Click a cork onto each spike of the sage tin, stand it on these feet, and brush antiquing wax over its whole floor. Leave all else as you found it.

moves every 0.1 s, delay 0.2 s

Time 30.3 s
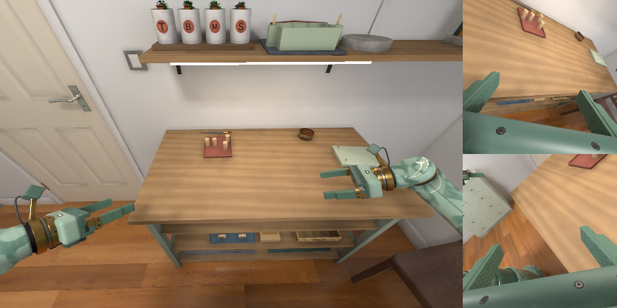C543 R570608333412545518535532588110e624583251 L426602311552544573584459464110e383589201 E495543

hold
R500499500
R498497500501500501500
R496494501502500503500e500499501
R494491502502500505500e501498502
R492487504503500506500e501498502
R490483505504500508500e501498503
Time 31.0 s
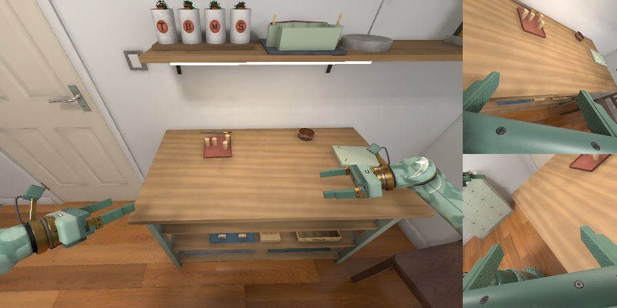C543 R569607334411542519534531589110e624583251 L426603312552544573584459464110e383589201 E495543

R488479505505500510500e501497503
R488475506506501512500e501497502
R487472508506502514500e501497503
R488469509506503515500e502496504
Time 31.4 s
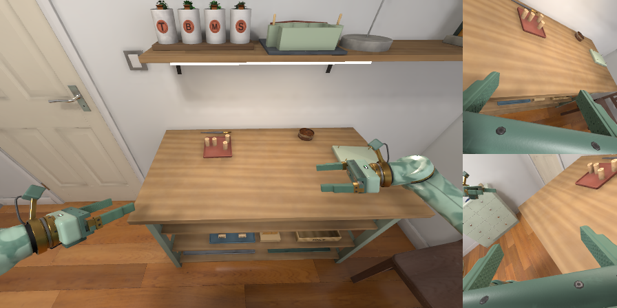C543 R564599336407529521530530591110e624581252 L426602311552544573584459464110e383589201 E495543

R490467511505504516500e502496503
R492465512504506517500e502495503
R495465514503507518500e502495503
R498466516502508518500e502495504
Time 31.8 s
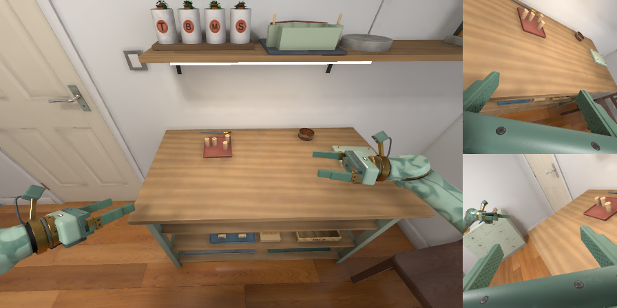C543 R560585340404506527528529592110e625579254 L426602311552544573584459464110e383589201 E495543

R501468519500510518500e502495504
R505471521497512518500e502494503
R508475522495513518500e502494503
R511482524492514517500e503493503
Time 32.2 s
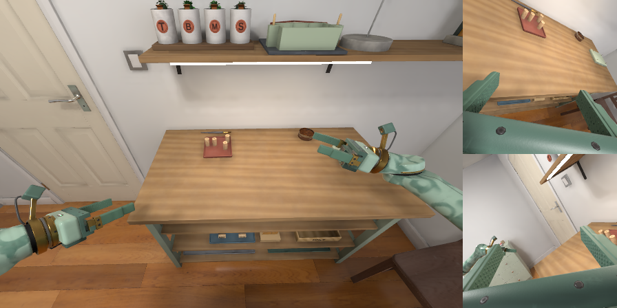C543 R559573346409484537530534589110e626577256 L426602311552544573584459464110e383589201 E495543

R514489526489514515500e503493503
R515496526486514513500e503493503
R515504525484514512500e503493502
R514512523481513511500e502494502
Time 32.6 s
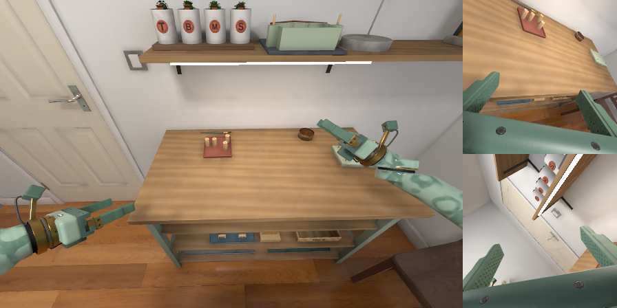C543 R564564358426468559537555575110e627573258 L426602311552544573584459464110e383589201 E495543

R513519520479511509500e502493502
R511527516477509508500e503492502
R508532511476508507500e503492502
R505535506475506505500e503493501
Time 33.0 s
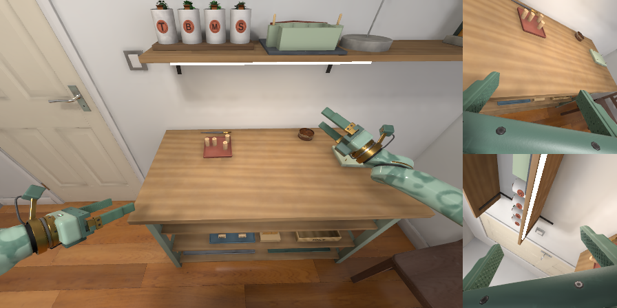C543 R569569367440476577538576553110e628571258 L426602311552544573584459464110e383589201 E495543

R501536501475504505500e502494501
R498538496475502505500e502493501
R496537490476500504500e503492501
R493534486477498504500
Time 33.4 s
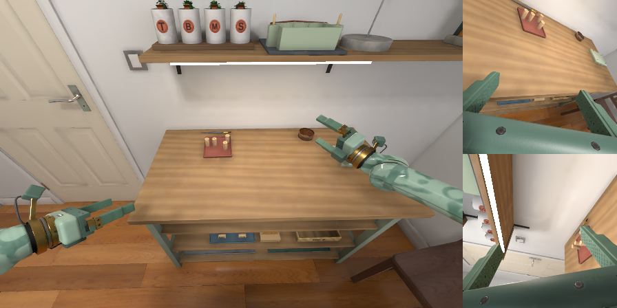C543 R571584370449501586534592519110e629568259 L426602311552544573584459464110e383589201 E495543

R491531483478496505500
R490527480479496505500e502493500
R489523478480495505500e502492501
R488518478483494505500e502493501
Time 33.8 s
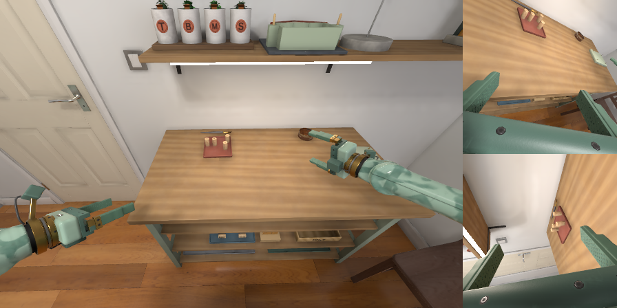C543 R568600364445529579527595485110e631564259 L426602311552544573584459464110e383589201 E495543

R488515479485494505500e502496499
R489511480487495505500e501496500
R490509482488495505500e501496500
R491506484490496505500e501497500
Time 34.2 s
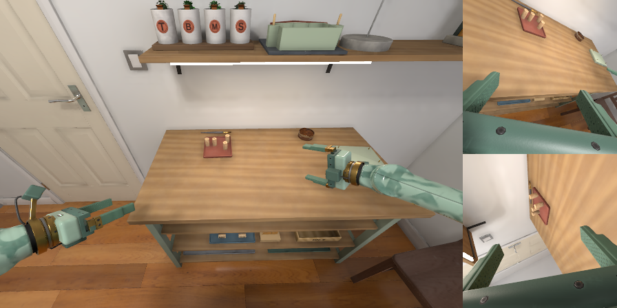C543 R563608355437542565522590464110e631562259 L426602311552544573584459464110e383589201 E495543

R493504487493496504500e501498500
R494502490495497503500
R496501492496498502500
hold
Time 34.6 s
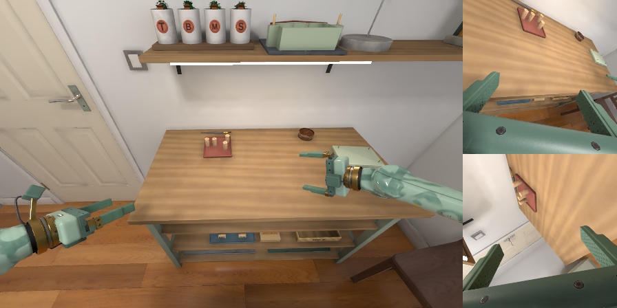C543 R560610349431545556519586453110e632561259 L426602311552544573584459464110e383589201 E495543

R499500498
hold
hold
hold
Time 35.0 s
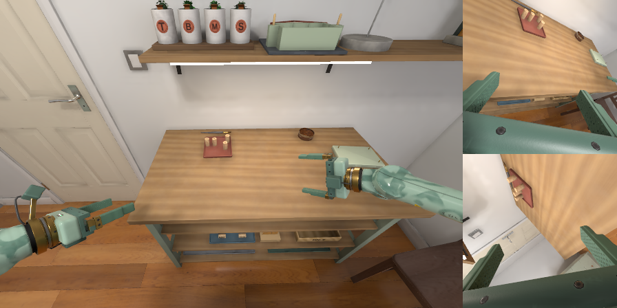C543 R559611347430546554518585451110e632561259 L426602311552544573584459464110e383589201 E495543

L500499500
L503497501501501499500
L507494502503502498500e498499503
L510490504504503496500e497498505
L514485506506505495500e496498509
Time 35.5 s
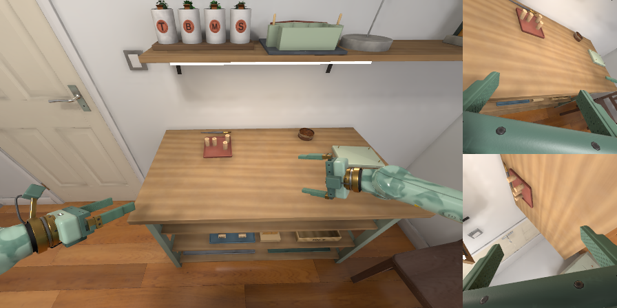C543 R559611347430546554518585451110e632561259 L427601312554542573583459462110e382589202 E495543

L517481508508505493500e495498511
L519477509509505492500e494497513
L519474510510505490500e493495515
L518471512510505489500e492494517
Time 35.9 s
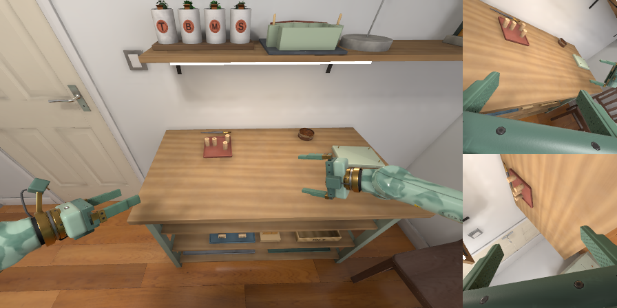C543 R559611347430546554518585451110e632561259 L433595315561532572577456454110e381588205 E495543

L514470513510503488500e491493518
L510471515509500488500e491491518
L505473518508497488500e491490519
L499475520506494489500e491488519
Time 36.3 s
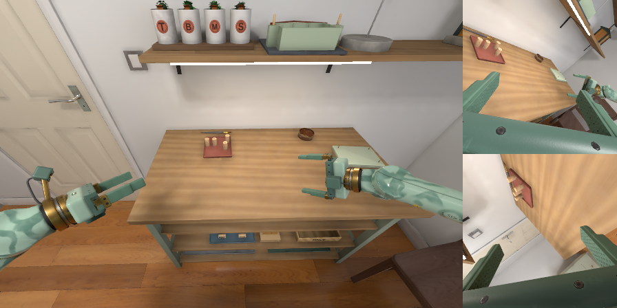C543 R559611347430546554519585451110e632561259 L440582321569508572566451443110e376585214 E495543

L492481523503491490500e490487518
L486488525500488492500e490484517
L478496527498485494500e491482516
L471504527495482497500e491481514
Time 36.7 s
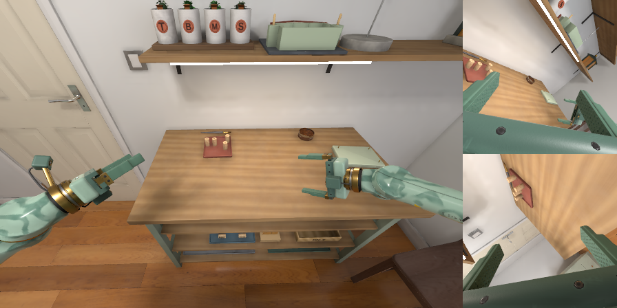C543 R559611347430546554519585451110e632561259 L438574329562496579565445446110e373580220 E495543

L464514525491480500500e490478513
L457525523486478504500e490477511
L452530517484478506500e491477508
L449535509482479508500e492477506
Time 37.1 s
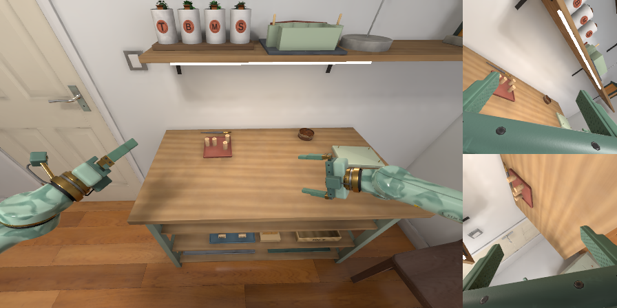C543 R559611347430546554518585451110e632561259 L425577341539502592574439470110e369572226 E495543

L447538501480479510500e493477505
L446539492478480512500e494478502
L446539484476482512500e495480500
L448537477476484511500e495482498
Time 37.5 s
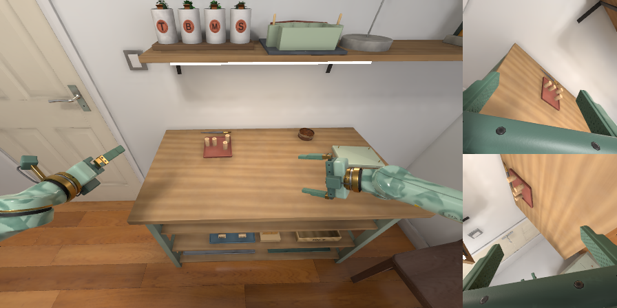C543 R559611347430546554519585451110e632561259 L401595343503535594585449516110e365561229 E495543

L453534472476486511500e495482497
L458529468476488509500
L463524466478490508500
L469521466480492506500
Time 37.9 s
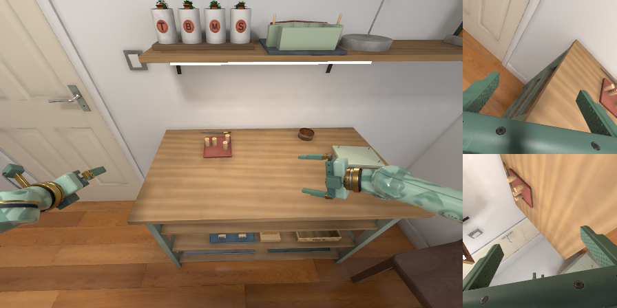C543 R559611347430546554519585451110e632561259 L382608333480560578584470545110e363555228 E495543

L474516469482494505500
L479512473484495504500
L485509477488496502500
L491506483491497501500
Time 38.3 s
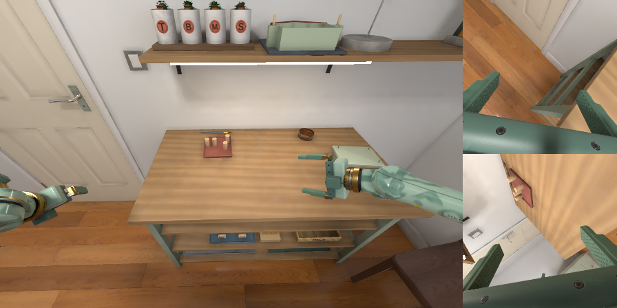C543 R559611347430546554518585451110e632561259 L370616320467577555580492559110e363550226 E495543

L495504490495498501500
L498501496
L499500499499500500500
hold
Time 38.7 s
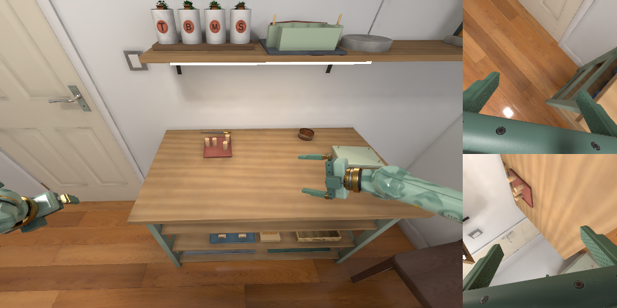C543 R559611347430546554518585451110e632561259 L366619313464582545578500562110e362549225 E495543

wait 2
R500499500
Re501501500 L501499500e500501499
Re502502500 Le499503499
Re503503500 L500499499e499504498
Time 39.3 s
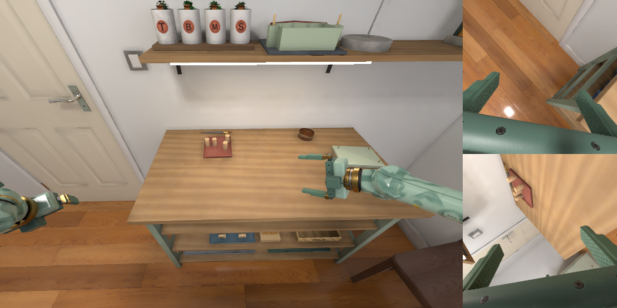C543 R559611347430546554518585451110e632561259 L366618313464582545578500562110e362549225 E495543

R500498500e503503500 Le499504498
Re504504500 L499498500e499505498
Re504505500 Le499507498
R500499500e504506500 Le499508498
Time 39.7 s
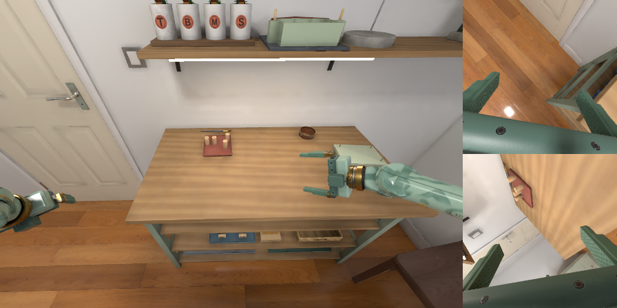C543 R559606346430546554519585451110e633558257 L366614312464582545578500562110e362546223 E495543

Re504507500 Le499508498
Re503508500 Le499508498
R500499500e503508500 Le500508498
Re503508499 Le500509497
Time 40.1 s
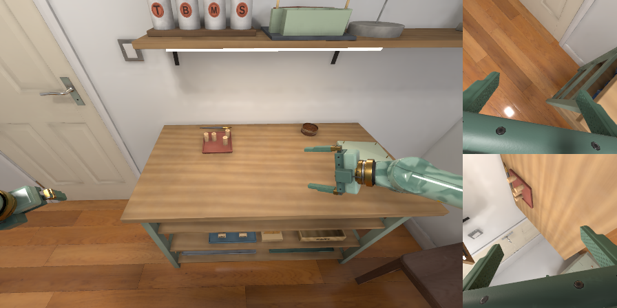C543 R559597342430546554519585451110e635552254 L367605309464582545578500562110e362541219 E495543

Re502509499 Le501509497
Re502508499 Le501508498
R500500499e502508500 L500500500e501508498
R500500500e501507500 Le501507498
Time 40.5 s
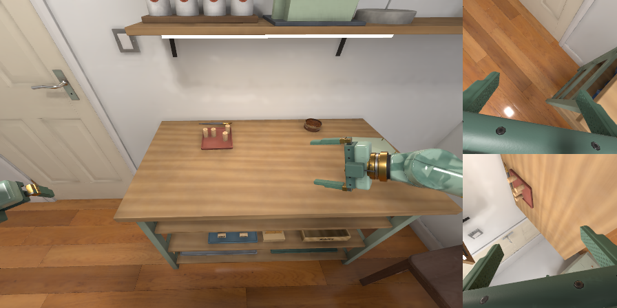C543 R560589339430546554518585451110e636546251 L367596305464582545578500562110e362535214 E495543

Re501506500 Le501506499
R500500500e500505500 Le501505499
Re499505501 L500501500
hold
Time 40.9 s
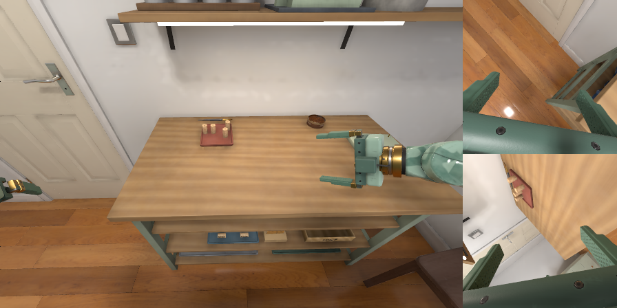C543 R560581336430546554518585451110e637541247 L367589302464582545578500562110e363531210 E495543

hold
hold
hold
hold
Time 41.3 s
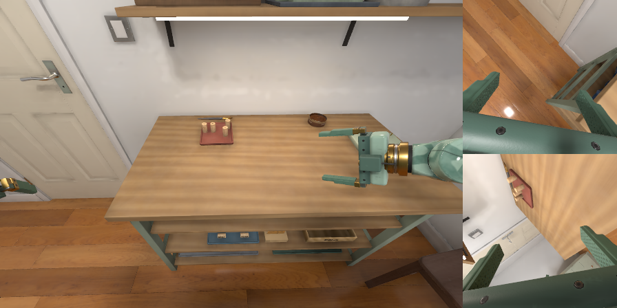C543 R560579335429546554518585451110e638540246 L367587301464582545578500562110e363530209 E495543

E506500
E527500
E556501
E581501
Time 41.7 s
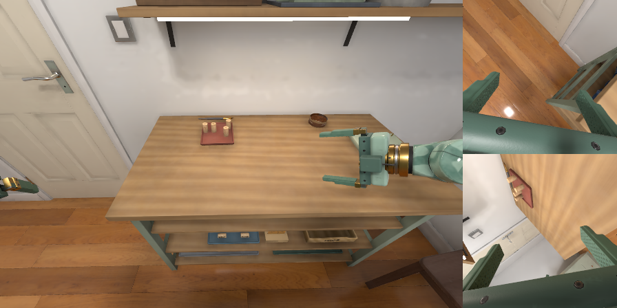C543 R562579334430546555518585451110e638540244 L368587303465582545579500561110e363530211 E495543

E587501
E569501
hold
hold
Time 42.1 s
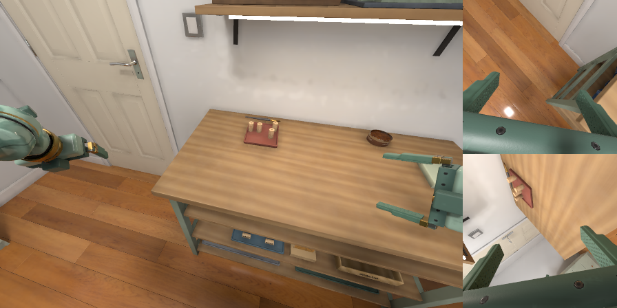C543 R591579310450546574502585448110e636540201 L398587340480582554594500534110e364530254 E513543

hold
hold
hold
hold
hold
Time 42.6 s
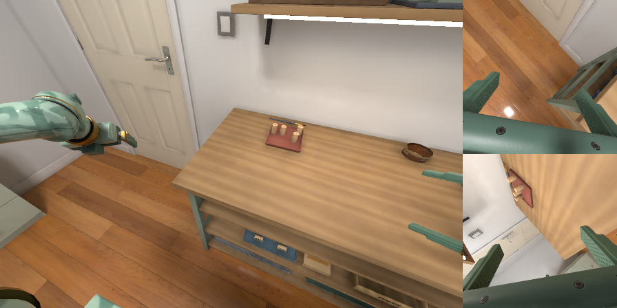C543 R599579301458546578497585448110e633540188 L409587349486582556597500525110e368530267 E519543

B501500499
B503499496
B506497491
B510495485
B514493480
B517492476
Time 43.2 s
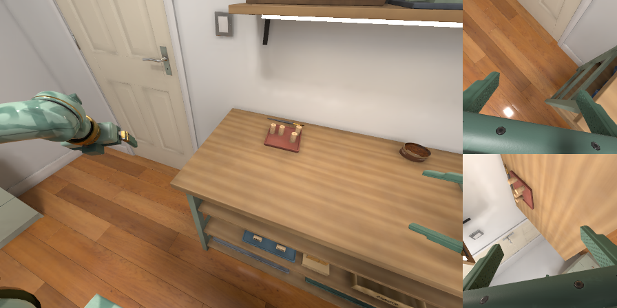C543 R599579301458546578497585448110e633540188 L409587349486582556597500524110e368530268 E519543

B520491472
B522490468
B525488464
B527487461
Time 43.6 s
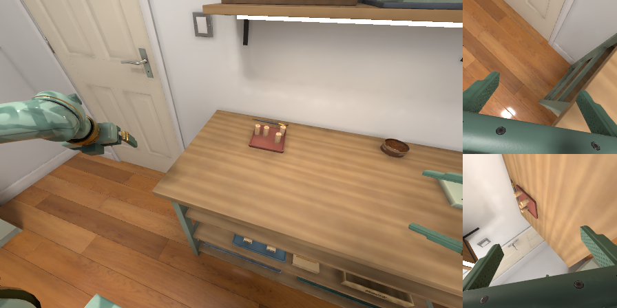C543 R599579301458546578497585448110e634540187 L409587349486582556597500525110e370530270 E519543

B529486459
B530485457
B531485455
B531485454
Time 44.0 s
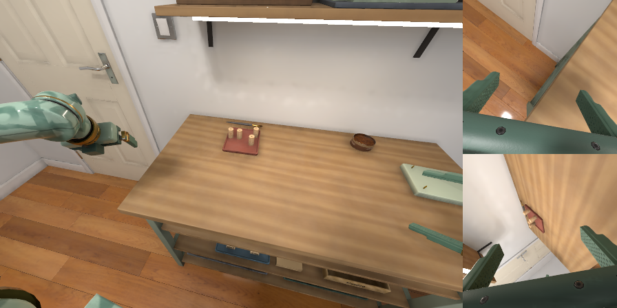C543 R599579301458546578497585448110e633540188 L409587349486582555597500525110e368530267 E519543

B531485454
B531485455
B531485456
B530485457
